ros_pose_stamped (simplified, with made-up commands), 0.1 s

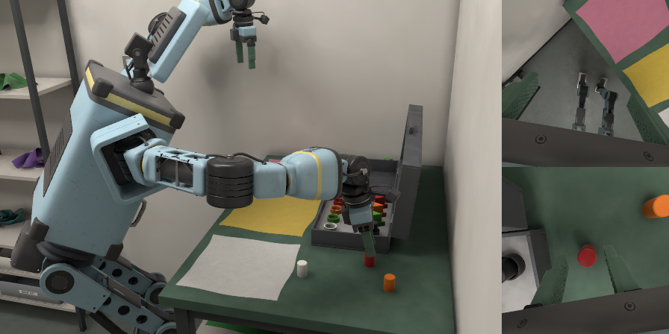R 567 -535 55, 22 -12 -97, -51 -86 -1, 45. L 518 193 393, 1 0 -100, 0 -100 0, 110. Base. Camera -47 -1478 718, 30 88 -37, 94 -34 -5
right_pose: {position: {x: 0.5668, y: -0.5352, z: 0.0550}, orientation: {x: 0.957, y: -0.262, z: 0.124, w: 0.029}}
right_gripper: {position: 0.0451}
left_pose: {position: {x: 0.5176, y: 0.1930, z: 0.3925}, orientation: {x: -1.000, y: 0.000, z: -0.003, w: 0.001}}
left_gripper: {position: 0.1100}
base: {forward: 0.0000, left: 0.0000, turn_left: 0.000}

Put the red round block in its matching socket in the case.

right_pose: {position: {x: 0.5671, y: -0.5361, z: 0.0410}, orientation: {x: 0.957, y: -0.262, z: 0.125, w: 0.029}}
left_pose: {position: {x: 0.5172, y: 0.1928, z: 0.3924}, orientation: {x: -1.000, y: -0.001, z: -0.003, w: 0.002}}
